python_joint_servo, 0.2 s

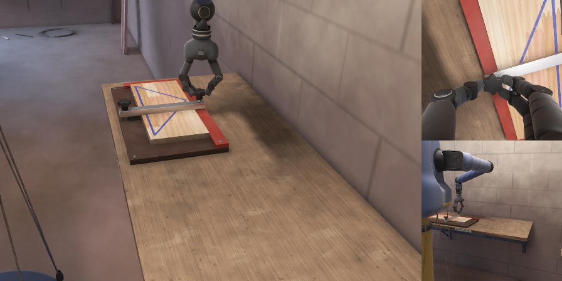R joints 92 16 -111 90 -69 2 13, 777 17 921, -1 2 -100, -87 49 2, 30, tips 0 -26 176, 15 28 178, -15 25 177. Torso joints 821. Base. Camera 202 -1236 1475, 39 79 -48, 90 -43 2
arm.servo_j([1.603, 0.282, -1.938, 1.570, -1.199, 0.042, 0.226])
arm.gripper.move(0.030)
arm.move_thumb(0.000, -0.026, 0.176)
arm.move_index(0.015, 0.028, 0.178)
arm.move_middle(-0.015, 0.025, 0.177)
torso.move(0.821)
base.move(0.000, 0.000, 0.000)

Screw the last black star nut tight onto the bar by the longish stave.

arm.servo_j([1.604, 0.279, -1.939, 1.570, -1.204, 0.040, 0.229])
arm.gripper.move(0.015)
arm.move_thumb(0.000, -0.005, 0.167)
arm.move_index(0.015, 0.005, 0.170)
arm.move_middle(-0.015, 0.011, 0.173)
base.move(0.000, 0.000, -0.001)
